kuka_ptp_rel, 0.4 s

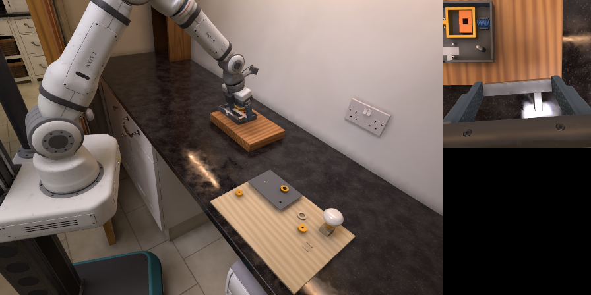R joints -19 30 103 4 28 -9, 629 207 139, 30 14 -94, 43 -90 0, 87. Torso joints 578. Base. Camera 306 -626 631, 24 76 -60, 97 -25 7

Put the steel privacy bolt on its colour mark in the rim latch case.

PTP_REL {A1 -9.38, A2 4.84, A3 -7.74, A4 -8.11, A5 2.94, A6 18.37}
GRIP(70.4)
